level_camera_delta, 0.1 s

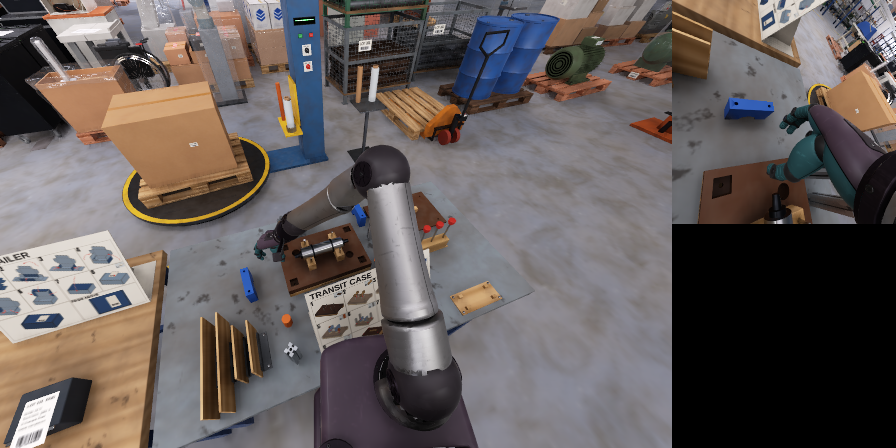R -232 739 447, 1 100 1, -98 1 19, 60, tips 16 9 125, 24 85 125, 6 84 125, -10 40 66, -21 38 59. Base. Camera 1701, 0 77 63, 100 0 0

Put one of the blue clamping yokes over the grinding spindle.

R450515476500468501500t500500500i500501500m500500499r500500500l500500500
